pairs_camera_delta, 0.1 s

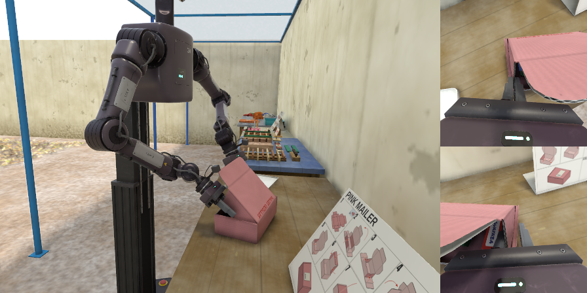R 47 232 981, 75 65 -11, -32 22 -92, 23. L 108 145 1203, 43 90 -10, -62 22 -75, 2. Base. Camera 520, 2 -98 -19

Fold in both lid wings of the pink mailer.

R: position x=+0 y=+1 z=+0 rotation rx=-0.5 ry=-0.1 rz=+0.3 grip=-23 | L: position x=-11 y=+5 z=+1 rotation rx=-1.4 ry=-5.5 rz=-0.7 grip=-2 | base forward=+0 left=+0 turn_left=+0.0
